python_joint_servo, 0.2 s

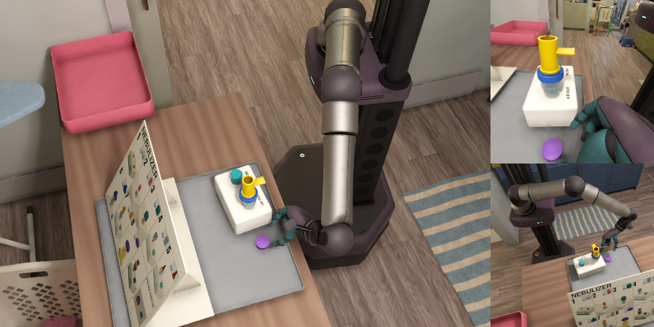R joints -73 78 8 43 142 -98 13, 328 499 74, 54 -6 -84, -10 -99 0, 31, tips 15 15 124, 15 78 125, 6 44 74, -10 40 66, -21 39 60. Torso joints 734. Base. Camera 488 1184 1345, -7 -58 -81, -99 13 -1
arm.servo_j([-1.277, 1.361, 0.131, 0.758, 2.485, -1.707, 0.221])
arm.gripper.move(0.031)
arm.move_thumb(0.015, 0.015, 0.124)
arm.move_index(0.015, 0.078, 0.125)
arm.move_middle(0.006, 0.044, 0.074)
arm.move_ring(-0.010, 0.040, 0.066)
arm.move_little(-0.021, 0.039, 0.060)
torso.move(0.734)
base.move(0.000, 0.000, 0.000)

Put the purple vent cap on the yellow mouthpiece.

arm.servo_j([-1.268, 1.395, 0.139, 0.697, 2.509, -1.742, 0.244])
arm.move_thumb(0.015, 0.016, 0.124)
arm.move_ring(-0.010, 0.041, 0.066)
arm.move_little(-0.021, 0.039, 0.059)
